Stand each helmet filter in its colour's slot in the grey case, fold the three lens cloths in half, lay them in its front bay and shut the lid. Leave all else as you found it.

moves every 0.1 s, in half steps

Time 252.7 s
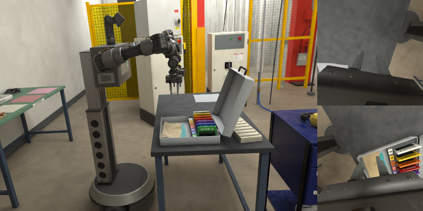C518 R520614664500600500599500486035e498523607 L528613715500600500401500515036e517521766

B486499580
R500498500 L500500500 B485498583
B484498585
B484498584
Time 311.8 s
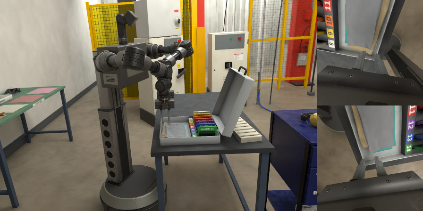C518 R501634584501600500600499496027e466535543 L503633634500600500400500505028e542538673

R507478496500504497500 L515492511499502498500
R515458490502508493500 L527484522499504498500
R518442487504510492500 L536478530500504497500
R524430485504512489500 L545472535500504497500
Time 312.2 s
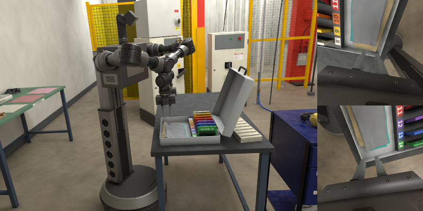C518 R504624581505600502599495490027e463530541 L509630639501600500400501507028e546535677

R525426484504512489500 L548470538500506497500
R529424481504514489500 L551470541499506498500
R530422483505514488500e466454494 L552472540499506498500
R527422482505514488500 L552472540499506496500
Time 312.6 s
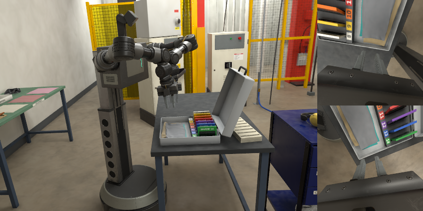C518 R509611578513599503598488482027e456522539 L518625646503600499401503510028e552530688

R529422481504512486500 L551470541499506496500
R526424481502512487500 L549470539500506497500
R529422481504514489503 L551470538499506498500e518468561
R529422481504514489500 L552470540499506498500
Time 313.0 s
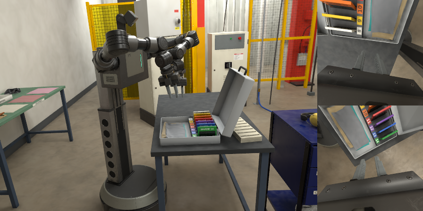C518 R516593574523597505594480471028e450515539 L530618655505600498401505515028e557524701

R529422481505514488500 L552470540500504497500
R527422482504514486500 L549470539500504497500
R527422480502514487500e480466507 L548470538499506496500
R524428482504512489500e484466509 L547472536497506497500
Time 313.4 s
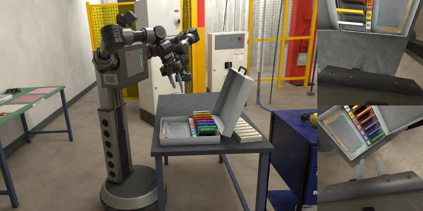C518 R521577570532595505588473462030e445509539 L540612662507600497402508519028e559519713

R524434485504510489500 L543474535499506498500
R519450489504508492500 L533480527
R513466491502506496500 L523488517502502499500
R505484493500504497500 L511494507
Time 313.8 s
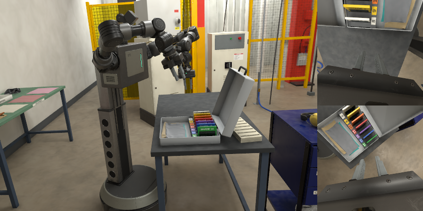C518 R525568568536593505585469457030e443504540 L546608667507600496403508521028e560517722

hold
hold
hold
hold
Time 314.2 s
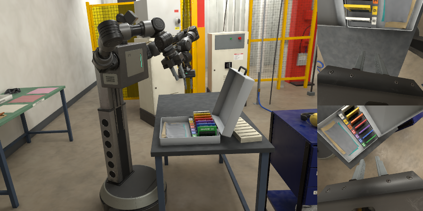C518 R524568568537593504584469456030e443504540 L546608667508600497403508521028e560517723

B500500504
B501500515
B503500531
R504500505 L503502503 B504500546
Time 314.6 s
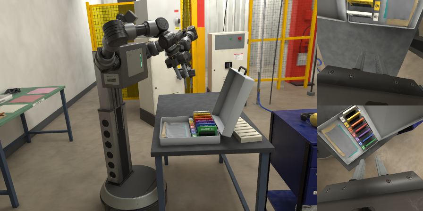C518 R531568573537593507587468461030e449504541 L547608674508600497402508516028e559517728

L505502506 B504500558
R506500508 L504502507 B505500567
B506500571
B506500571
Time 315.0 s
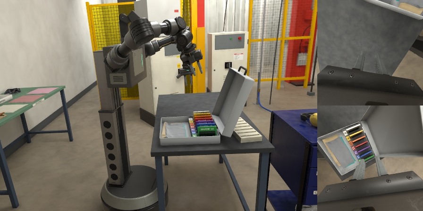C518 R554568597535593514593469479030e478504548 L550608698508600499400508496028e550517752

B505500567
B505500559
B504500548
B503500533
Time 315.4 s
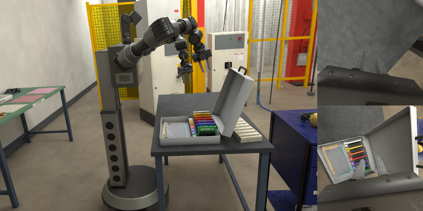C518 R569568618532593519595469495030e503504558 L548608718508600500402508480028e538517772

R497498497 L497498497 B502500516
R496498493 L498498494
L499498493
hold
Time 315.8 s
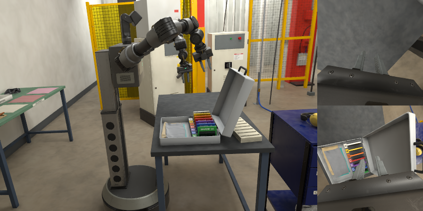C518 R570568619532593520595469496030e507504560 L547608719508600500403508478028e536517775

hold
hold
R500500503
hold
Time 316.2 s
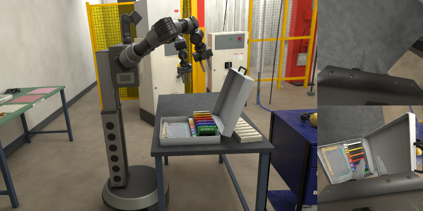C518 R570568620532593520595469496030e507504560 L547608719508600500403508478028e536517775

hold
R509498495
R520494493
R538490486500500497500
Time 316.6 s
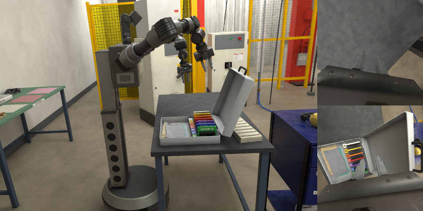C518 R572567618532593520595468496030e508504561 L547608719508600500403508478028e537517775

R551486480499500496500
R563482475500500494500
R567482474500500494500
R570482472499500493500
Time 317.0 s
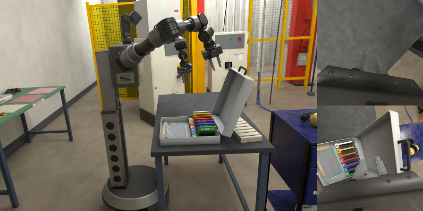C518 R583564614534592520594466496030e510504564 L547608719508600500403508478028e536517775

R572480473
R570478472499500493500
R569480473499500493500e521492537
R570480472499502493500e523492543
